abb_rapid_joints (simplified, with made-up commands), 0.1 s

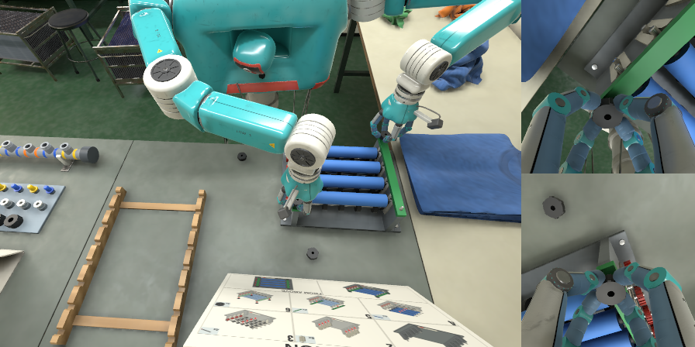R joints 91 4 -67 50 83 -92 -132, 503 62 879, -2 0 -100, -97 -25 2, 20, tips 0 -13 122, 16 0 121, 0 20 123, -18 0 122. L joints 84 92 -90 139 -90 70 53, 315 325 879, 1 -1 -100, 98 -19 1, 19, tips 0 16 122, 19 0 122, 0 -16 122, -18 0 123. Torso joints 384. Base. Camera 787 -21 1417, -56 0 -83, 5 100 -3
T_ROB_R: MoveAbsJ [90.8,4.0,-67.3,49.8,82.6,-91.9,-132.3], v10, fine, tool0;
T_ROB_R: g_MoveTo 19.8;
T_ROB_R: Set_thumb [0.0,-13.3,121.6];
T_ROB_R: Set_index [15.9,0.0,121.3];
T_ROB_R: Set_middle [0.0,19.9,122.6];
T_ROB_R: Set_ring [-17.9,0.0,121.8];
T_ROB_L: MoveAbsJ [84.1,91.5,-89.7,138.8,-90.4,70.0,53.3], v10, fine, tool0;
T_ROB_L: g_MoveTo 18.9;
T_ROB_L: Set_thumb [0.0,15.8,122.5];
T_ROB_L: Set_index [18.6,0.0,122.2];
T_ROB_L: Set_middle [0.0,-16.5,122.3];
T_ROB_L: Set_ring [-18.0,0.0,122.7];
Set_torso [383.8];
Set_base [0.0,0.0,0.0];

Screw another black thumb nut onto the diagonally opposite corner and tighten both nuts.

T_ROB_R: MoveAbsJ [89.7,4.7,-66.2,51.6,81.4,-92.0,-101.7], v80, fine, tool0;
T_ROB_R: g_MoveTo 4.8;
T_ROB_R: Set_thumb [0.0,4.7,110.6];
T_ROB_R: Set_index [-11.2,4.0,103.3];
T_ROB_R: Set_middle [-1.0,-14.1,98.6];
T_ROB_R: Set_ring [13.1,4.0,100.8];
T_ROB_L: MoveAbsJ [83.1,91.7,-88.6,138.8,-90.5,70.4,23.7], v50, fine, tool0;
T_ROB_L: g_MoveTo 3.9;
T_ROB_L: Set_thumb [0.0,-7.1,107.3];
T_ROB_L: Set_index [-13.6,0.0,100.5];
T_ROB_L: Set_middle [0.0,14.5,100.3];
T_ROB_L: Set_ring [15.1,0.0,100.0];
